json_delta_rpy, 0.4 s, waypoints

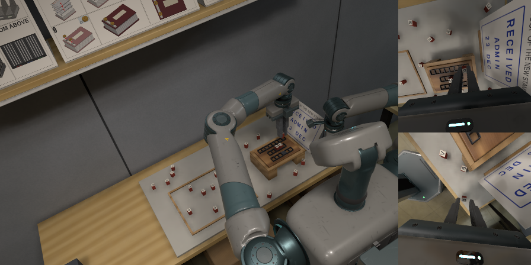R 403 -317 888, 4 -4 -100, 74 -67 6, 29. L 571 -212 944, 0 1 -100, -2 -100 -1, 13. Base. Camera -229 418 1968, 69 -23 -69, -46 -87 -17

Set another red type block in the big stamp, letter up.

{"right": {"position": {"x": 0.1, "y": 0.4, "z": 0.3}, "rotation": {"roll": 0.1, "pitch": 0.1, "yaw": 0.0}}, "left": {"position": {"x": -2.2, "y": -3.4, "z": -5.2}, "rotation": {"roll": -0.1, "pitch": 0.1, "yaw": 1.5}, "grip": 0.07}, "base": {"forward": -0.1, "left": -0.1, "turn_left": 0.0}}
